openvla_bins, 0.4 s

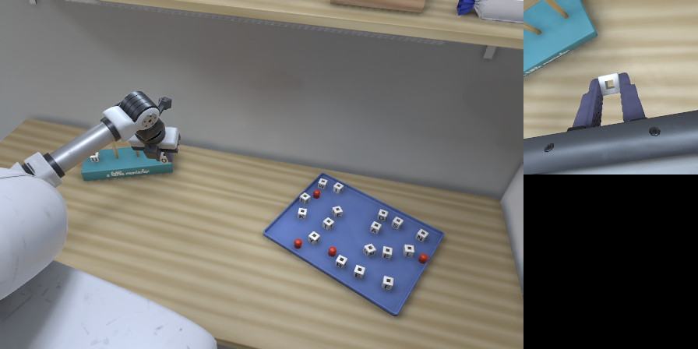R -256 -47 1098, 2 40 92, 100 7 -5, 21. Base. Camera 867, 2 -73 -68

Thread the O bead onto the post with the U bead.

58 99 145 129 114 116 1 128 128 128
